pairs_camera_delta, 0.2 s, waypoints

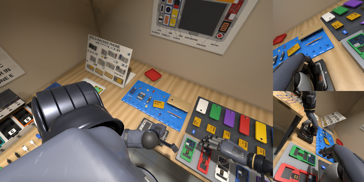R 361 294 568, -19 47 86, -70 -68 22, 96, tips 15 -12 123, 21 106 124, 4 106 125, -13 107 122, -28 104 102. L 142 264 681, 15 68 71, -46 69 -56, 10, tips 17 -29 107, 18 -65 108, 7 -43 73, -10 -40 65, -22 -39 58. Base. Head 51 51. Camera 716, 0 -63 -78

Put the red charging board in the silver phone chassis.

R: thumb thumb_x=+0 thumb_y=+0 thumb_z=+0 | L: position x=+0 y=-3 z=-4 grip=+1 thumb thumb_x=+0 thumb_y=+0 thumb_z=+0 index index_x=+0 index_y=+0 index_z=+0 middle middle_x=+0 middle_y=+0 middle_z=+0 ring ring_x=+0 ring_y=+0 ring_z=+1 little little_x=+0 little_y=+0 little_z=+1 | base forward=+0 left=+0 turn_left=+0.0 | head pan=-0.1 tilt=+0.0
